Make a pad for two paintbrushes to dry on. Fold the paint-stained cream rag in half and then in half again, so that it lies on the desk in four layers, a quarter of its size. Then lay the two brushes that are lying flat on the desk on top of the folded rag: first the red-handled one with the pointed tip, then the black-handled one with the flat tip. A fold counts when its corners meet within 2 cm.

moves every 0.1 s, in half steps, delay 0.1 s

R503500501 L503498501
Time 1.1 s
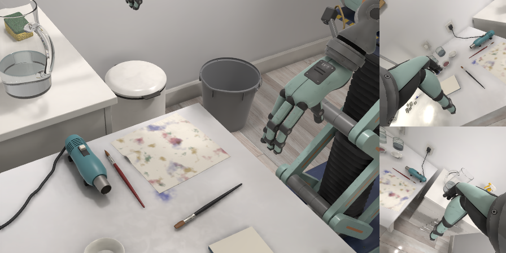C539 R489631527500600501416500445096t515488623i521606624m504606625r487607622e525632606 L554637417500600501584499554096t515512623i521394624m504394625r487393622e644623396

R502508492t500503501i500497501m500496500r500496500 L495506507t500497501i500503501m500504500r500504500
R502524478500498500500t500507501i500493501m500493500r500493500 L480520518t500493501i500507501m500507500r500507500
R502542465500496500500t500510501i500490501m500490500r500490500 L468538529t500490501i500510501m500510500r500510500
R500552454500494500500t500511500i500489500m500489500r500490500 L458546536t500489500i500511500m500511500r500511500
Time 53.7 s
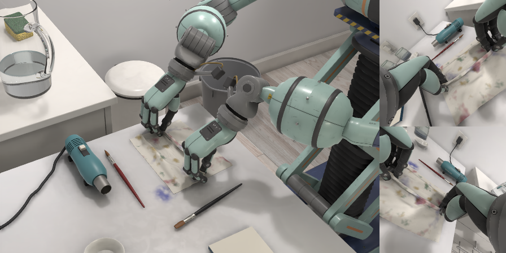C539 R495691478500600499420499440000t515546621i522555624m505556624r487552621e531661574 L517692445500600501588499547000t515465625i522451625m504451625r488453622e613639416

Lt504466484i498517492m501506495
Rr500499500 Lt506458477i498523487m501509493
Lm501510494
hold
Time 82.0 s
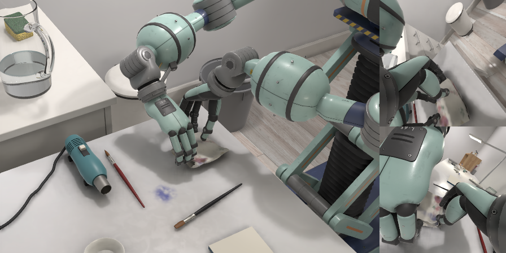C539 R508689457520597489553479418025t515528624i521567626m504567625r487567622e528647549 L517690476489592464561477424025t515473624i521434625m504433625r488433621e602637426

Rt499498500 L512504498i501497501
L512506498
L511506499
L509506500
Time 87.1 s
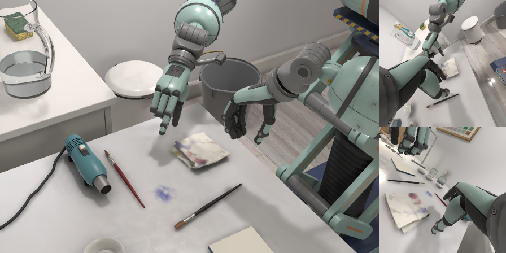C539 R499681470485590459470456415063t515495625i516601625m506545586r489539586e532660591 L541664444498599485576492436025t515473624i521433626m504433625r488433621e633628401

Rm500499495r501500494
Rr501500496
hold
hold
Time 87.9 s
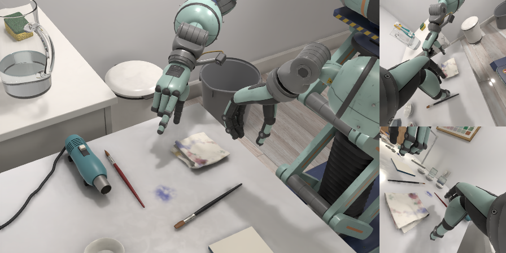C539 R499681470485590459470456415071t515488623i515605624m506544575r490540566e532660591 L541664444498599485576492436040t515487626i519416628m504449610r488446613e633628401

Lt500525497i496479496m502507465r502515456
Lm501502483
Lm500500495r500498488
Lm500500497r500499495
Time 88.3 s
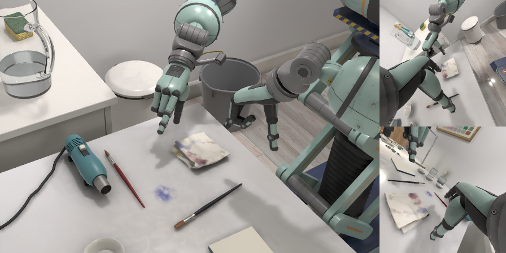C539 R499681470485590459470456415071t515488623i515605624m506544575r490540566e532660591 L541664444498599485576492436069t515511623i515396624m506457577r490461570e633628401

hold
hold
hold
R493488483512514489500 L493500483502502499500t500494502i500502501
R482478467524528480500 L483502464506504499500t501490501i500506501
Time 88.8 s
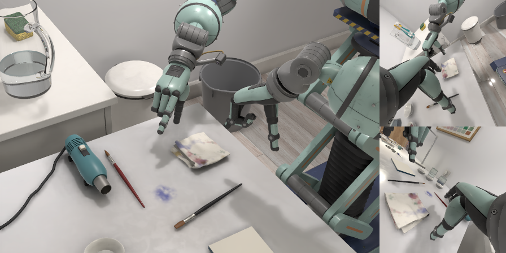C539 R499681470485590459470456415071t515488623i515605624m506544575r490540566e532660591 L541664444498599485576492436071t515512623i515396624m506456574r490460566e633628401

R476472456529536478500 L480502454509506500500t500488501i500509501
R474474457529538478500 L480502454506506499500t500489499i500510500
R475478459529536478500 L478502455506506499500t500491495i500510496
R474486460530536479500 L475502454506506499500t500490489i500510491
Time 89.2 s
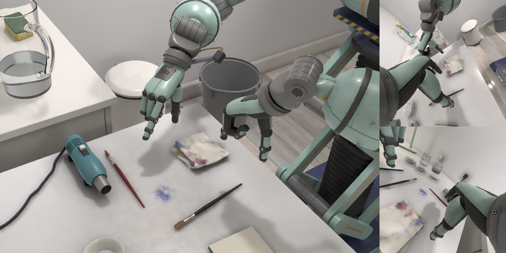C539 R494677463493598479445479419071t515488623i515605624m506544575r490540566e528656572 L537665435499599490573494432053t515499624i515406626m506456574r490460566e632629401

R471498454530534479500 L474502448508506498500t501489484i500510486
R468506449528534480500 L473502442509506500500t501491487i501509486
R473512453523530483500 L475502445509506500500t501491492i501509491
R477512462519524485500 L479502457506506499500t500490497i501510496
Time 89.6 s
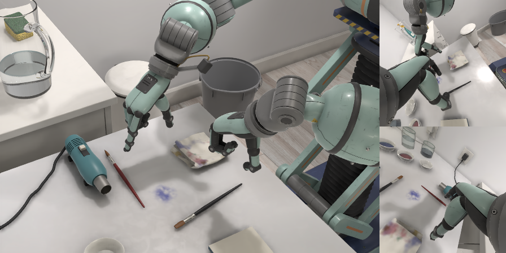C539 R488676453507600501424506435071t515488623i515605624m506544575r490540566e528646548 L530665424499600496570498429033t516486610i516420612m506456574r490460566e627629404

R487510480513516491500 L488498473504502500500t501490499i501510499
R497502495 L496498488t501490499i501510499
R502500504501502502500 Li501505500
Lt500498500i500501500
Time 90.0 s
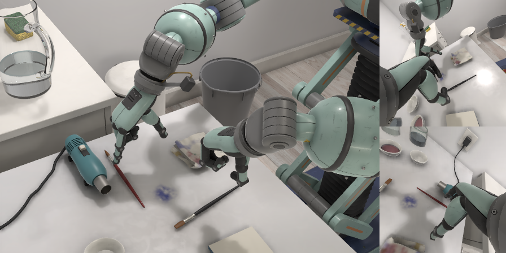C539 R484678448516598510418519446071t515488623i515605624m506544575r490540566e532638533 L527666417500600501568501427016t517475607i517432608m506456574r490460566e623629406

Lt500501499i501506498m500500499r500500499
Lt499505500i500502500m500500501r500499500
Lt500501500m500500501r500499500
Lt500498500i500499501m500500501r500500501
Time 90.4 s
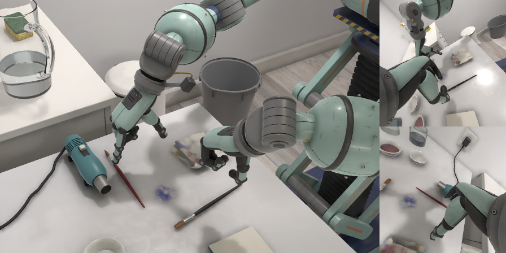C539 R484678448515598510418518446071t515488623i515605624m506544575r490540566e532638533 L526666417500600500568500427012t517474606i518437607m506457574r490460566e623629406

Lt501491497i501507497m500500498r500500498
Lt502485494i503514493m500500497r500500497
Lt500499501i499499501m500500501r500501500
Li499494503m500500502r500500502
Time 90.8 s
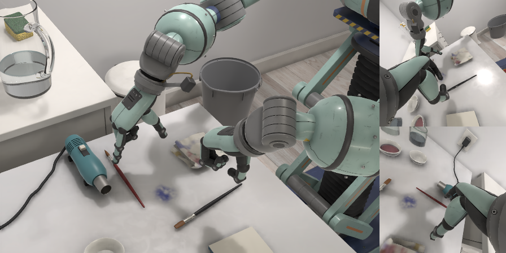C539 R484678448515598510418518446071t515488623i515605624m506544575r490540566e532638533 L526666417500600500568500427002t518466604i519442605m506457573r490459564e623629406

Lr500500502
hold
hold
hold
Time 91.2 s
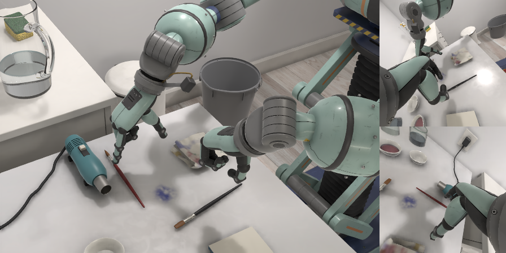C539 R484678448515598510418518446071t515488623i515605624m506544575r490540566e532638533 L526666417500600500568500427008t517470607i518436608m506457574r490460566e623629406

hold
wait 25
R501514502
R500530500
R501536502
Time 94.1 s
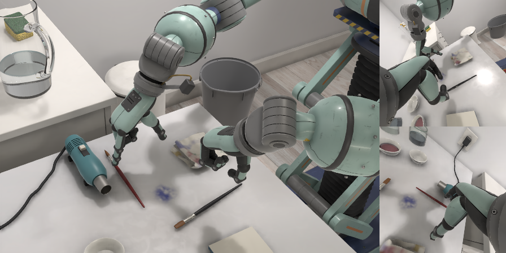C539 R483681448515598510418518446071t515488623i515605624m506544575r490540566e533639533 L527666417500600500568500427008t517470607i518436608m506457574r490460566e623629406

R501534502
R504526503
R506516503
R507506505
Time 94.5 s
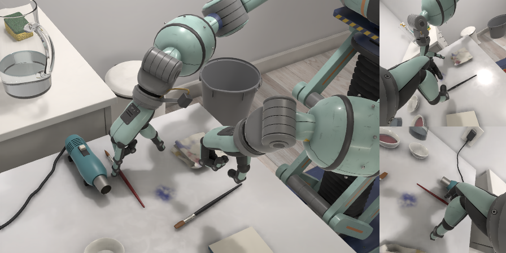C539 R483687447515598510418518446071t515488623i515605624m506544575r490540566e534641532 L526666417500600500568500427008t517470607i518436608m506457574r490460566e623629406

R509502509
R513500511
R518498513
R522496515
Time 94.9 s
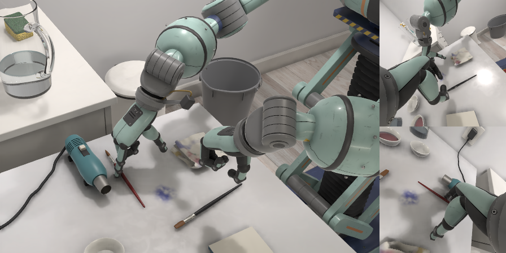C539 R485688449515598510418518446071t515488623i515605624m506544575r490540566e534644534 L526666417500600500568500427008t517470607i518436608m506457574r490460566e623629406

R526496518e498504508
R527498517
R523496517
R519496515
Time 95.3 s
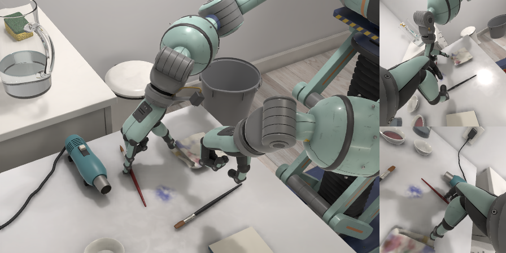C539 R489688451515598509418518446071t515488623i515605624m506544575r490540566e532646539 L526666417500600500568500427008t517470607i518436608m506457574r490460566e623629406

R516498512
hold
hold
R504496503 L504498503
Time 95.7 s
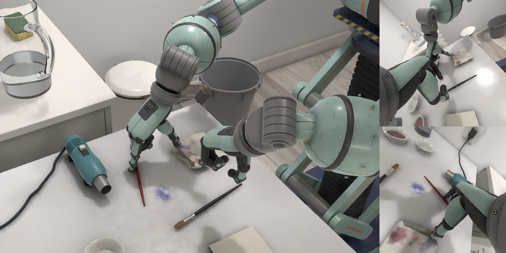C539 R491688453515598510418518446071t515488623i515605624m506544575r490540566e532648541 L526666417500600500568500427008t517470607i518436608m506457574r490460566e623629406

hold
hold
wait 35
R501498502498502501500t500508502i500498501
R500498500t500512502i500495502
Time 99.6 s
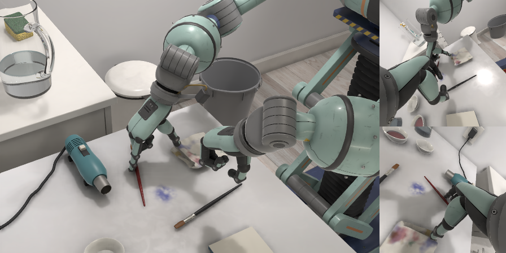C539 R491688453515598509417518446071t515488623i515605624m506544575r490540566e532648542 L527666417500600500568500427008t517470607i518436608m506457574r490460566e623629406

R499498498499504503500t500514501i500491501
R498496496497508504500t501511498i500490501
R495498496498510505500t500510491i500490499
R492498493498510505500t500511485i500491493
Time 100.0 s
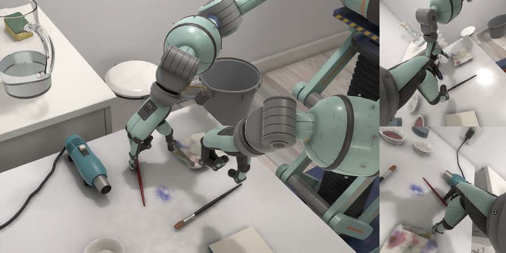C539 R491688452514599508415516449052t515503624i515595626m506544575r490540566e532648541 L527666417500600500568500427008t517470607i518436608m506457574r490460566e623629406

R493498490497512506500t501510485i500490488
R493496490497514506500t501509490i500490485
R492498493497514506500t501509495i501491488
R492498493498514508500t501510498i501491493
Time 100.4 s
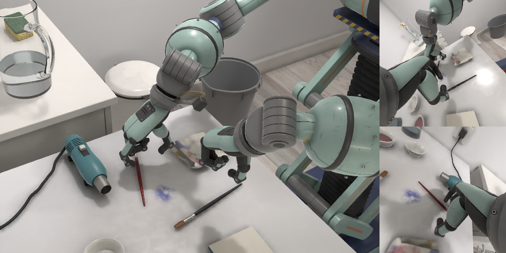C539 R488688450510599505410511457032t516516608i515582614m506544575r490540566e533647538 L527666417500600500568500427008t517470607i518436608m506457574r490460566e623629406

R492498493498514508500t501511499i501490498
R491498491497514506500t501509500i501490500
R492498493497512506500t500502500i500498500
R494498494497510506500t500499499i501496498m500500498r500500499
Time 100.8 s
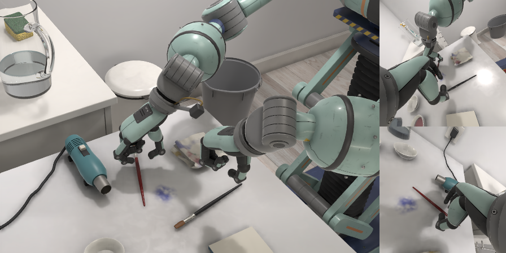C539 R485688447505600502406506467014t517527606i517570608m506544575r490540566e534646535 L527666417500600500568500427008t517470607i518436608m506457574r490460566e623629406

R495498496497510506500t499493500i500498500m501500500r499500500
R496502497498508505500t500498500i500495500m501500500
R499506498499506503500t500503500i500497501m500500501r500500501
R500508500499504503500t501504500
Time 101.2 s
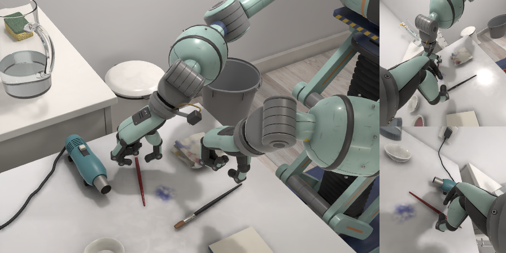C539 R483689446501600500404501473016t517524606i517566608m507543574r490540565e536646533 L527666417500600500568500427008t517470607i518436608m506457574r490460566e623629406

R503512501t501504500i500499500
R504514503t501507497i502491496m500500498r500500498
R505514504t500499500i500499500m500500501r499500500
R505514504t500499500i500499500m500500501r500500501
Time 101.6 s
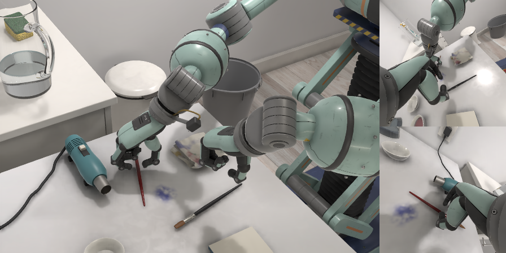C539 R482692445500600500403500475006t518531605i518560606m506543573r490540565e537647532 L527666417500600500568500427008t517470607i518436608m506457574r490460566e623629406

R505512504t500498502i499504502m500500501r500500501
R505510504
R504506503t500501500
R504504503i500501500
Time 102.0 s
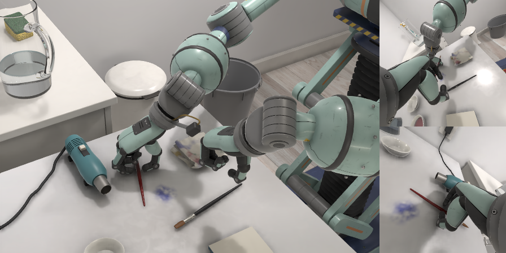C539 R483695445500600500403500475009t518530607i518563608m506543574r490540566e537648532 L527666417500600500568500427008t517470607i518436608m506457574r490460566e623629406

hold
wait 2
Rt500503500i500497500
Rt500505500i500496500
hold
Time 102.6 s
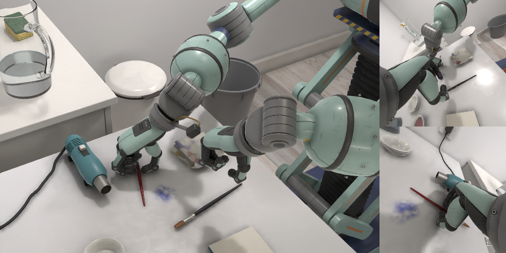C539 R482695445500600500403500475007t518531606i518562607m506543574r490540566e538649531 L527666417500600500568500427008t517470607i518436608m506457574r490460566e623629406

Ri501496501
Ri501496501
Rt500501500i501496501
Rt500502500i500495500
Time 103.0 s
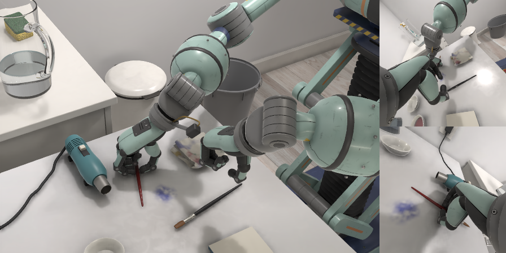C539 R482695445500600500403500475000t518535606i519558608m506543574r490540566e538649531 L527666417500600500568500427008t517470607i518436608m506457574r490460566e623629406

Rt500501500i500497500
Rt500500499i500499499r500500499
Rt500503498i500497498m500500497r500500497
hold
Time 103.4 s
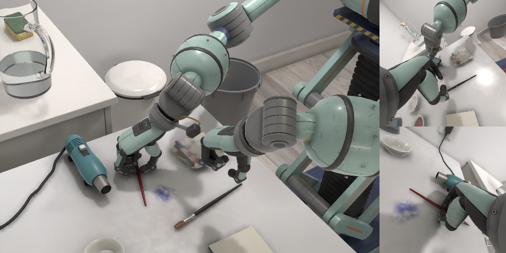C539 R482695445500600500403500475000t517535606i519556608m506543574r490540566e538649531 L527666417500600500568500427008t517470607i518436608m506457574r490460566e623629406

Rt501505498i501496499m500500497r500500497
R505492504m500500497r500500497
R505482504m500500497
R505464504i500496498m500500497r500500497
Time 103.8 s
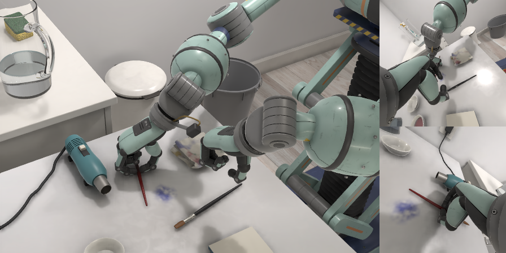C539 R483695445500600500403500475000t518536606i519555608m506544570r490540562e538649532 L527666417500600500568500427008t517470607i518436608m506457574r490460566e623629406

R507448508i500495497m500500497r500501497
R510440510e491470491
R515444510m500500497r500501497
R513456507
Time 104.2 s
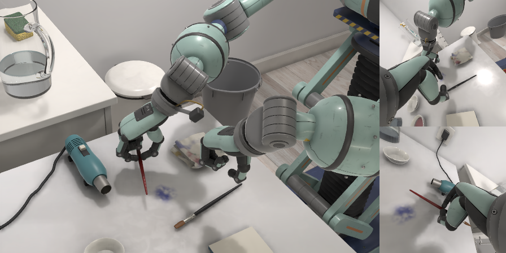C539 R484684446500600500403500475000t518536606i519555608m507544567r490541558e535646533 L527666417500600500568500427008t517470607i518436608m506457574r490460566e623629406

R507480505m500500497r500501498
hold
hold
Rm500501499r500501499
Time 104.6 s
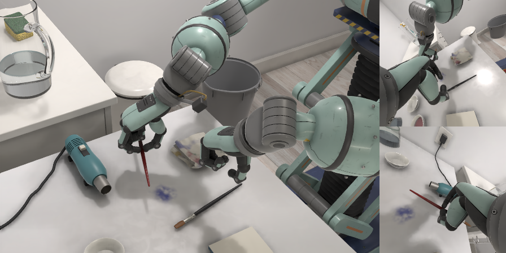C539 R485681447500600500403500475000t518536606i519555608m507544563r490542556e534644534 L526666417500600500568500427008t517470607i518436608m506457574r490460566e623629406

R513494507499498498500
R529488516499490498500
R546484523500482500500
R560482531500476500500
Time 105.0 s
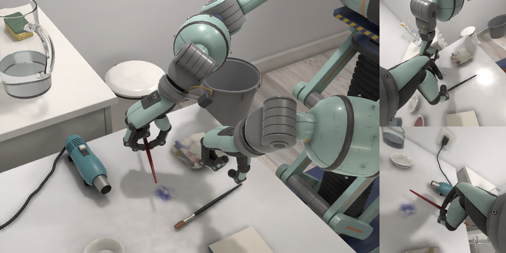C539 R490679449500600500405500468000t518536606i519555608m507545563r490543555e532646539 L527666417500600500568500427008t517470607i518436608m506457574r490460566e623629406

R569490535500474500500
R575506539500474500500
R576522536502476499500e498530542
R570534533501480497500e501528536
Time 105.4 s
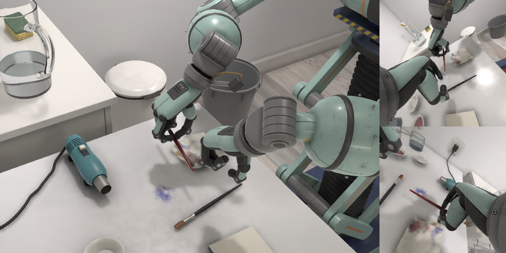C539 R504679456500600500412500453000t518536606i519555608m507545563r490543555e531651548 L527666417500600500568500427008t517470607i518436608m506457574r490460566e623629406

R552542524499488498500
R530546513
R513542507502498499500
R504534503
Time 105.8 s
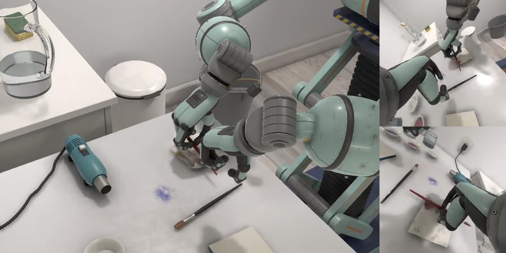C539 R512689460500600500416500446000t518536606i519555608m507545563r490543555e532658556 L527666417500600500568500427008t517470607i518436608m506457574r490460566e623629406

R501520502
R503506501
R504500503
hold
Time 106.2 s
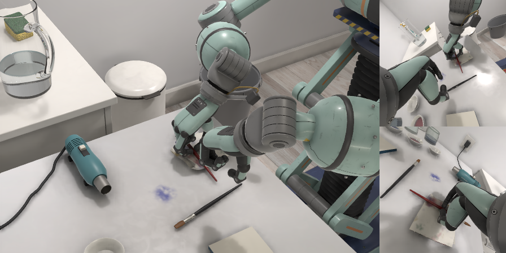C539 R512693460501600500416501446000t518536606i519555608m507545563r490543555e533660556 L527666417500600500568500427008t517470607i518436608m506457574r490460566e623629406

R501498502
hold
hold
R502496499
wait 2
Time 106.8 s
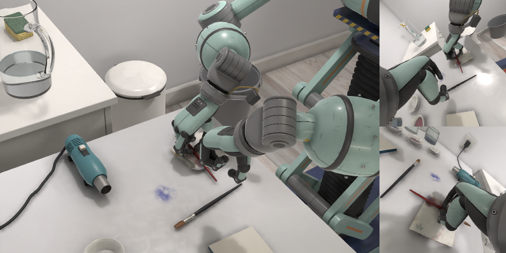C539 R512693460501600500416501446000t518536606i519555608m507545563r490543555e533660556 L527666417500600500568500427008t517470607i518436608m506457574r490460566e623629406

R501498502
hold
Ri501495498
Rt500502499i500499499m500500502r500499503
R503496501t500497501i500505499m500499507r500497506 L504496503
Rt500494501i499509500m500500508r500498506
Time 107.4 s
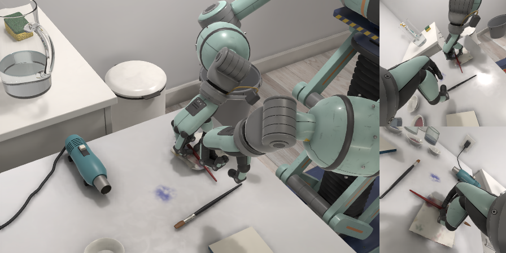C539 R512692460501600500416501446000t518536606i519555608m507545563r490543556e533660556 L527666417500600500568500427008t517470607i518436608m506457574r490460566e623629406

R503492501t500493502i499509500m500499507r500499506 L504494503
R502482504t500496500i499505501m500500506r500500506 L504496503
R502468504 L504498503
R501450506500498500500 L504502503
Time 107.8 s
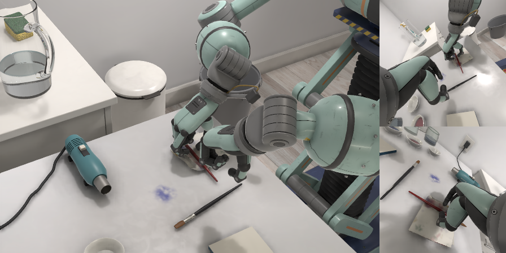C539 R512690460501600500416501446009t518530607i518564608m507543573r490540565e532659556 L527665417500600500568500427008t517470607i518436608m506457574r490460566e623629406

R500434509500494500500
R498418517500490500500e478460501 L502502504
R496408522500484500500
R494398526500482500500 L502500504
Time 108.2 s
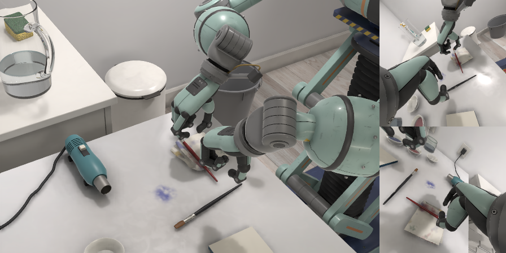C539 R512678461501600500418501442009t518530607i518564608m507544574r490541566e529654556 L527666418500600500568500427008t517470607i518436608m506457574r490460566e623629406

R496398527500482500500 L502500504
R496398530500482500500 L502502504
R494404535500478500500 L502506504
R490432553500468500500 L498512508500502500500
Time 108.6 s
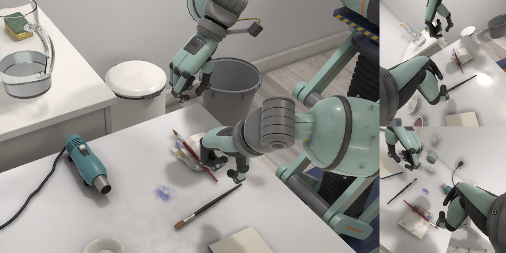C539 R511654468500600500428500430009t518530607i518564608m507544574r490541566e523641561 L526667418500600500568500427008t517470607i518436608m506457574r490460566e622630407

R487462573500456500500 L494520514
R483486586500452500500 L492526518
R482496589500450500500 L490528519e468506522
R484500584500450500500 L491528516498500501500
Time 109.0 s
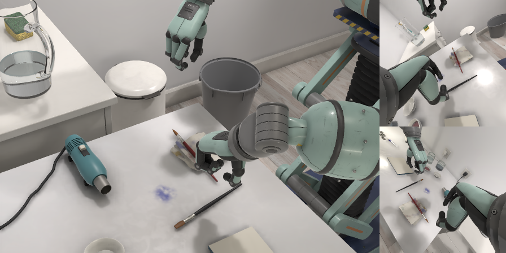C539 R507646484500600500454500411009t518530607i518564608m507544574r490541566e522640580 L524672420500600500568500426008t517470607i518436608m506457574r490460566e620632408

R485502578500452500500 L491528514498500501500
R486510576500460500500 L493538513
R486518571500468500500 L493542513
R490522558500476500500 L497540511
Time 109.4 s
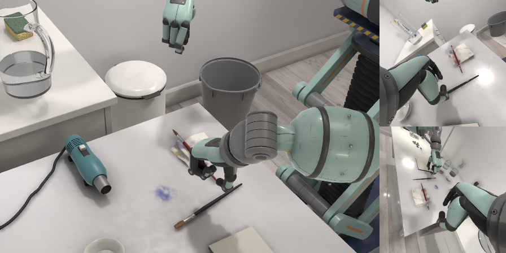C539 R504647499500600500483500401009t518530607i518564608m507544574r490541566e523641592 L522678423500600500568500426008t517470607i518436608m506457574r490460566e619634410

R493518542500484500500 L499532507
R497510524502492499500 L501518506
hold
hold
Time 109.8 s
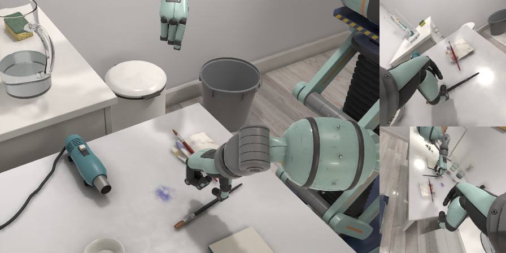C539 R502651508500600500496500400009t518530607i518564608m507544574r490541566e526641601 L521686424500600500568500426008t517470607i518436608m506457574r490460566e618637412

R503498501500500500500
R503498501
hold
R503500501
R504500503
hold
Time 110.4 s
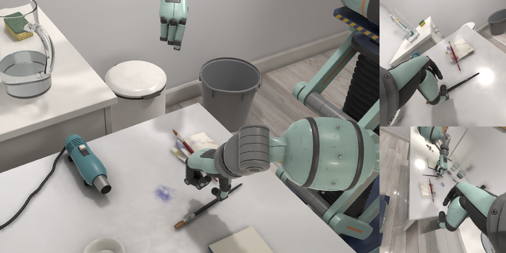C539 R503651508500600500496500400009t518530607i518564608m507544574r490541566e526641601 L521686424500600500568500426008t517470607i518436608m506457574r490460566e618637412

hold
R503498501
hold
L505508502
L506524499500502500500
L506536499
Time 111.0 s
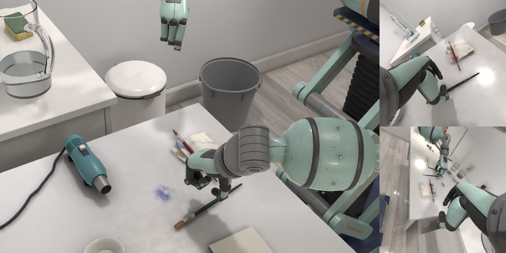C539 R503652508500600500496500400009t518530607i518564608m507544574r490541566e526642601 L521686424500600500568500426008t517470607i518436608m506457574r490460566e618638412

L506540499500502500500
L506536499500502500500
L506526499500502500500
L505514502
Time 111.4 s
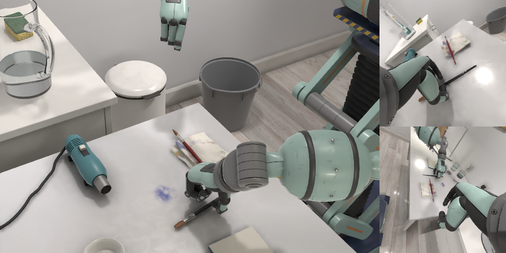C539 R503652508500600500496500400009t518530607i518564608m507544574r490541566e526642601 L521696423500600500566500425008t517470607i518436608m506457574r490460566e617642414

L504504503
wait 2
Lt500498500i499501501
Lt500495500i500504501
L505500502
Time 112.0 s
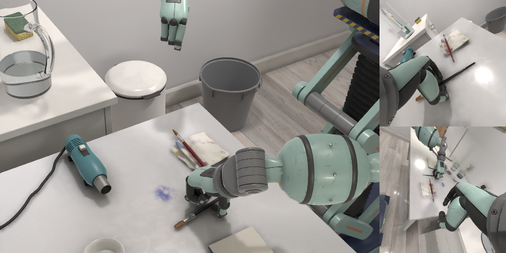C539 R503651508500600500496500400009t518530607i518564608m507544574r490541566e526642601 L521697423500600500566500425008t517470607i518437607m506457574r490460566e617642414

Li500505500
Lt500498500i500505500
Li500505500
Lt500498500i500505501
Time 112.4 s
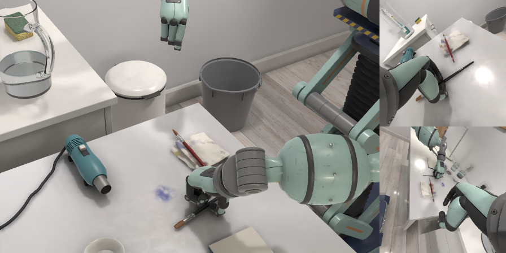C539 R503651508500600500496500400009t518530607i518564608m507544574r490541566e526642601 L521697423500600500566500425001t517465607i518442608m506457574r490460566e617642414

Lt500502499i500501500
Lt501499498i501502498m500500498r500500498
Lt501497497i501503497m500500497r500500497
Lm500500497
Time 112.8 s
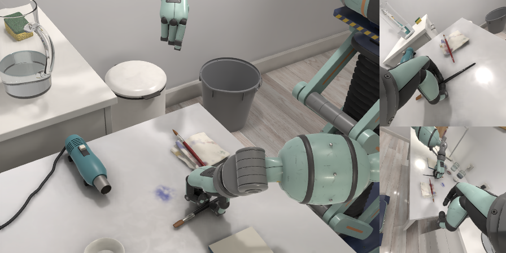C539 R503651508500600500496500400009t518530607i518564608m507544574r490541566e526642601 L521697423500600500566500425000t517466606i519444607m506457574r490460566e617642414

Lt500496498m500500497r500500497
L504496503t500496499m500500497r500500497
L504488503m500500497
L504474503i500503499m500500497r500500497
